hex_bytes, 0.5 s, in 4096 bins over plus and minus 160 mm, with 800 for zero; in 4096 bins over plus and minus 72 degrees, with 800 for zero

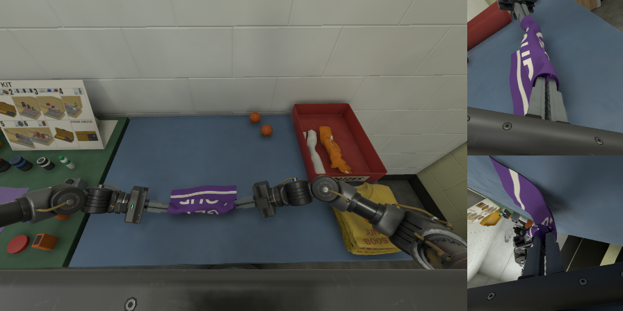R 16 645 251, -91 41 -3, 30 61 -73, 5. L -231 644 237, 91 41 3, -25 61 -75, 4. Base. Head 0 54. Camera 1509, 0 81 58, 100 0 0

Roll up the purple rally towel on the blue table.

7E294184F7818857CCFFF81793C85F77F77D839FFF800800800800800
